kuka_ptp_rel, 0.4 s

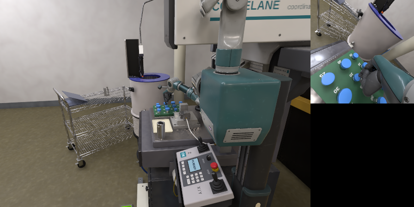R joints -29 50 66 69 36 -65 17, 171 -812 83, 0 0 -100, 30 -96 0, 0, tips 21 44 80, 17 49 125, 6 43 74, -10 40 66, -22 39 60. Torso joints 789. Base. Camera 293 559 610, -2 -93 -36, -100 3 -3

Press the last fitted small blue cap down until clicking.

PTP_REL {A1 0.94, A2 -0.77, A3 -1.36, A4 -1.76, A5 -0.28, A6 2.32, A7 -0.60}
